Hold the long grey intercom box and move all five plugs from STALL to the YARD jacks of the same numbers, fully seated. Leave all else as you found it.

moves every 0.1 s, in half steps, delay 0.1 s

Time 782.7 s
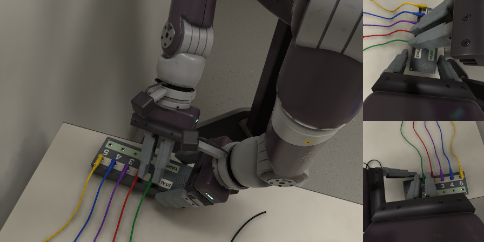C554 R493650329477579443407500537015e519562416 L502657333439575525537500593076e537544312

R502508501e499510494 L498502503
R500502503e497502498
L500498503
L500498503500500500460
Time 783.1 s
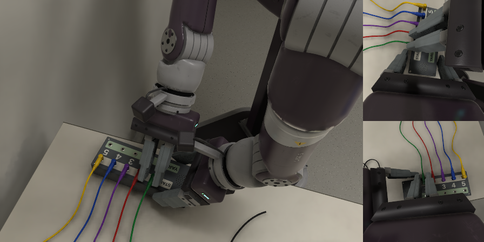C554 R493652329477579443407500537015e519563415 L501658333439575525537500593076e535546312

L500498503500500500460
L500498503500500500460
L500498503500500500490
L500498503500500500490
R502500501 L500504503498500499490
R500504500 L500514503498500496500
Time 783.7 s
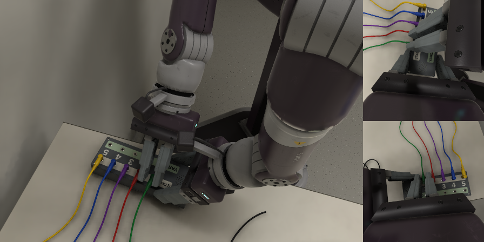C554 R493652329477579443407500537015e519563415 L501658333439575525537500593065e535546312

R500504500 L499518504
L499518504497500495500
R498500499e498496496
R498500499e498496496
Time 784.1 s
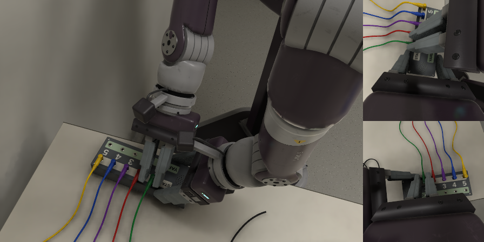C554 R494653329477579443407500537015e519564414 L501658333439575524537500593065e535546312

hold
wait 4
R497500500
hold
hold
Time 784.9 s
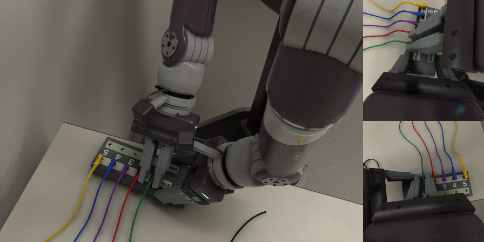C554 R493653329477579443407500537015e518563414 L501658333439575524537500593065e534546312

hold
R498498499
R497498498
R497500498
R498500499
hold
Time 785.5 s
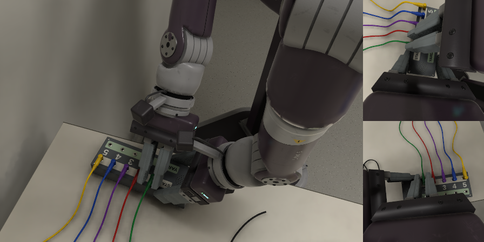C554 R493653328477579443407500537015e518563413 L501658333439575524537500593065e534546312

R499498502498500499485
hold
hold
hold
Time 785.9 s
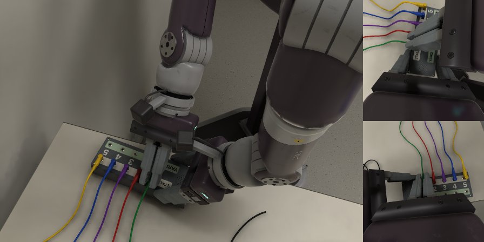C554 R493653328477579442407500537007e518563414 L501658333439576524537500593065e534546312

hold
R499494502
R500488503e503488500
R499482502e501478496 Le492514504
R500478500e501474496 Le493514505
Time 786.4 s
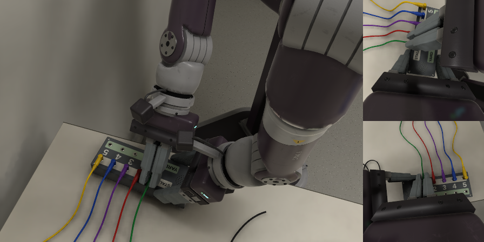C554 R493652328477579442407501537007e518563414 L501658333439576524537500593065e534546312

R500476503e501476498 Le493514505
R501480506e502482504 L500516503e493512505
R505490519e506490518 L500512503500500497500e496510505
R511498532499500502500e510496529 L500506503498500499500e498506499
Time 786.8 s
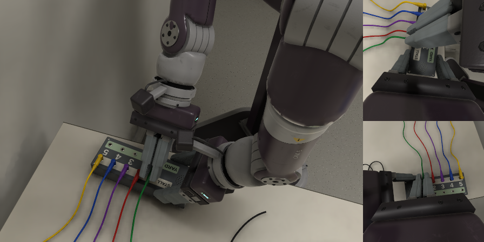C554 R493648329477578442407500537007e518558414 L501658333439576524537500593065e535546313

R514502534
R513504528
R507506521
hold
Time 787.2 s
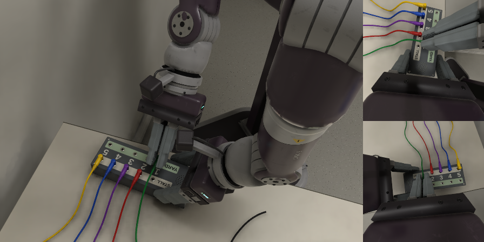C554 R496649336477578442407500537007e520557419 L501658333439576524537500593065e535545313

R500498503
hold
hold
hold
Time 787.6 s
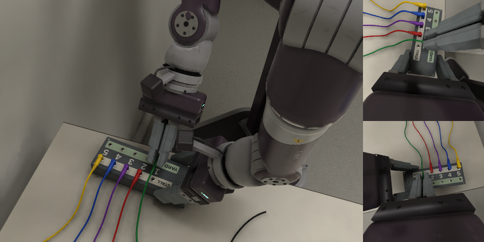C554 R496649336477578442407500537007e520556419 L501658333439576524537500593065e535545313

hold
hold
R502500501
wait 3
R502502504e501496496
R503504505e501494493 Le499506502
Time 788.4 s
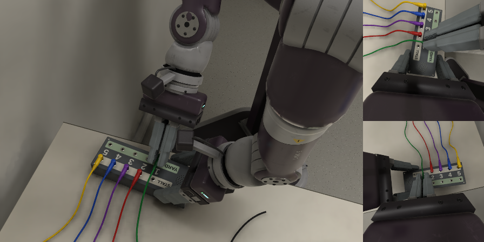C554 R496649336477578442407500537007e520556419 L501658333439576524537500593065e535545313

R502508504e501502496
R500514503e498510496
R502518504e500514497
R502520504e500516497 Le494506501
